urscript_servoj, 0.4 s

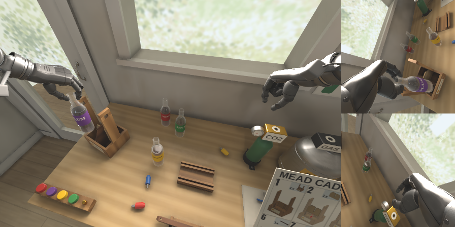R joints 90 86 -66 126 85 -77 31, 371 -338 362, 0 0 -100, 99 17 0, 11, tips 15 29 124, 15 65 126, 6 44 74, -10 40 66, -22 39 60. L joints 90 67 -75 97 102 -66 -41, 497 308 331, 24 11 -96, -42 91 0, 16, tips 15 -32 124, 24 -64 125, 6 -61 124, -10 -43 56, -22 -42 51. Torso joints 382. Base. Head -5 46. Camera 70 -6 656, 69 -6 -72, -9 -100 0
servoj([1.5693, 1.5096, -1.1458, 2.2037, 1.4920, -1.3519, 0.5447]) # right
rq_move(227) # right
set_thumb([0.015, 0.029, 0.124]) # right
set_index([0.015, 0.065, 0.126]) # right
set_middle([0.006, 0.044, 0.074]) # right
set_ring([-0.010, 0.040, 0.066]) # right
set_little([-0.022, 0.039, 0.060]) # right
servoj([1.5680, 1.1662, -1.3150, 1.6909, 1.7883, -1.1560, -0.7202]) # left
rq_move(212) # left
set_thumb([0.015, -0.032, 0.124]) # left
set_index([0.024, -0.064, 0.125]) # left
set_middle([0.006, -0.061, 0.124]) # left
set_ring([-0.010, -0.043, 0.056]) # left
set_little([-0.022, -0.042, 0.051]) # left
set_torso([0.382])
set_base([0.000, 0.000, 0.0000])
set_head([-0.0889, 0.8017])

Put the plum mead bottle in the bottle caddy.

servoj([1.5696, 1.5113, -1.1456, 2.2071, 1.4912, -1.3511, 0.5461]) # right
set_index([0.015, 0.065, 0.125]) # right
set_little([-0.021, 0.039, 0.060]) # right
servoj([1.5633, 1.0001, -1.3389, 1.4978, 1.7775, -1.1374, -0.7755]) # left
rq_move(252) # left
set_thumb([0.017, -0.050, 0.118]) # left
set_index([0.022, -0.052, 0.121]) # left
set_middle([0.006, -0.054, 0.121]) # left
set_ring([-0.010, -0.043, 0.055]) # left
set_base([0.000, 0.000, -0.0002])
